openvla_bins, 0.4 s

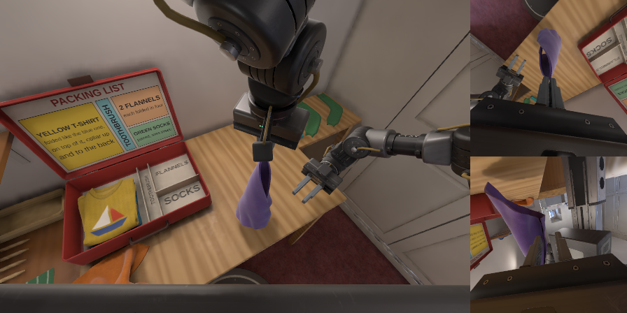R 200 118 566, -76 58 -28, 64 61 -47, 26. L 61 -10 385, 6 50 86, -89 -36 27, 2. Base. Head 0 52. Camera 686, 0 -62 -79

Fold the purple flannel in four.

127 129 128 128 128 128 61 128 128 128 128 128 128 9 128 128 128 128 128
